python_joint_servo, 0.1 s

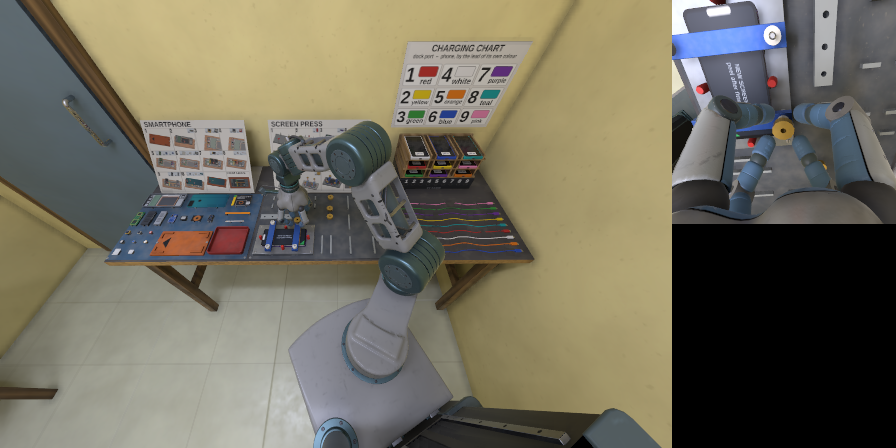R joints 55 -77 33 93 0 54 98, 552 21 65, 0 0 -100, 23 -97 0, 36, tips 0 -28 157, 28 0 158, 0 28 157, -28 0 158. Torso joints 535. Base. Head -27 52. Camera 7 129 717, 55 -28 -79, -45 -89 0
arm.servo_j([0.962, -1.339, 0.575, 1.618, -0.004, 0.947, 1.717])
arm.gripper.move(0.036)
arm.move_thumb(0.000, -0.028, 0.157)
arm.move_index(0.028, 0.000, 0.158)
arm.move_middle(0.000, 0.028, 0.157)
arm.move_ring(-0.028, 0.000, 0.158)
torso.move(0.535)
base.move(0.000, 0.000, 0.000)
head.move(-0.463, 0.907)

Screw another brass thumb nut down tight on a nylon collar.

arm.servo_j([0.958, -1.330, 0.550, 1.610, -0.004, 0.980, 1.696])
arm.move_thumb(0.000, -0.029, 0.157)
arm.move_index(0.029, 0.000, 0.158)
arm.move_ring(-0.029, 0.000, 0.158)
